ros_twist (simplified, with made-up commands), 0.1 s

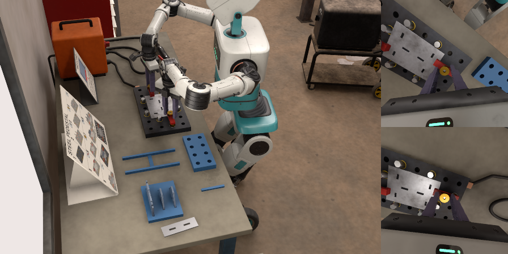R 453 -52 66, 0 0 -100, 35 -94 0, 38. L 364 159 66, 0 0 -100, -81 59 0, 38. Base. Camera 401 1652 1308, -6 -75 -66, -100 7 2

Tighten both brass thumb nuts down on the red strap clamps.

right_twist: {linear: {x: 0.002, y: 0.008, z: -0.005}, angular: {x: -0.03, y: -0.01, z: 2.06}}
right_gripper: {position: 0.038}
left_twist: {linear: {x: 0.000, y: 0.000, z: 0.000}, angular: {x: 0.00, y: -0.01, z: 2.09}}
left_gripper: {position: 0.038}
cmd_vel: {linear: {x: 0.000, y: 0.000}, angular: {z: 0.00}}
